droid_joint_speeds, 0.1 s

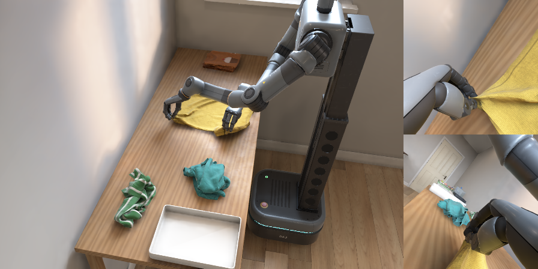R joints 18 16 -72 90 20 -6 2, 382 223 69, 17 57 -80, 25 76 60, 0, tips 17 47 120, 24 54 123, 6 57 124, -13 51 121. L joints 40 28 -58 67 12 -53 45, 686 171 55, 4 28 -96, -99 16 1, 0, tips 18 -45 122, 25 -58 125, 6 -54 123, -13 -50 121. Torso joints 824. Base. Camera 265 1555 1208, 14 -73 -66, -98 -20 1

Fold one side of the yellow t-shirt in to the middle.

[-0.05, 0.30, -0.01, 0.24, 0.04, 0.29, 0.02, 1.00, 0.000, 0.000, 0.000, 0.000, 0.000, 0.000, 0.000, 0.000, 0.000, 0.000, 0.000, 0.000, 0.06, -0.07, -0.03, -0.01, -0.07, -0.14, 0.01, 1.00, 0.000, 0.000, 0.000, 0.000, 0.000, 0.000, 0.000, 0.000, 0.000, 0.000, 0.000, 0.000, 0.000, 0.000, 0.000, 0.00]
